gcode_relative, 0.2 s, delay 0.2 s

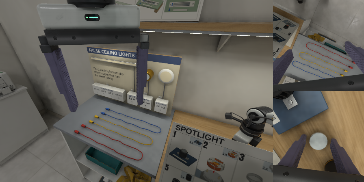R 415 -537 21, 0 0 -100, 37 -93 0, 60. L 372 13 444, 0 0 -100, 0 100 0, 128. Base. Camera 159 -15 595, 84 -14 -52, -16 -99 0

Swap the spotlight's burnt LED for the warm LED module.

T1 G91 G1 X0.0 Y0.0 Z0.0 A0.0 B0.0 C0.0 S33.6
